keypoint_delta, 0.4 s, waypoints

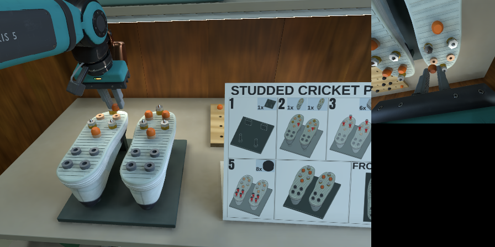R -197 293 549, 3 95 31, -100 0 8, 19. Base. Camera 478, -3 55 83, 100 5 0

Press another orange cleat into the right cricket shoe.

R494498495490500499510500497 B500500500
